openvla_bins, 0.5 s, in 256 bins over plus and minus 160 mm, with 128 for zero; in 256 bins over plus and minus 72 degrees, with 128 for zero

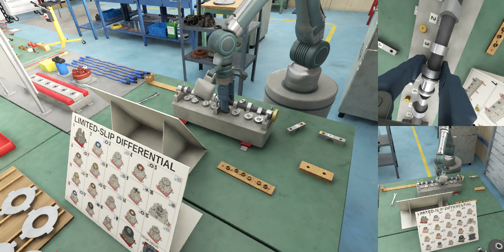R 145 -77 878, 13 82 55, -53 53 -66, 34. Base. Camera 633, -7 -76 -64

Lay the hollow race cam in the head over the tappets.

129 137 136 128 128 128 1 128 128 128
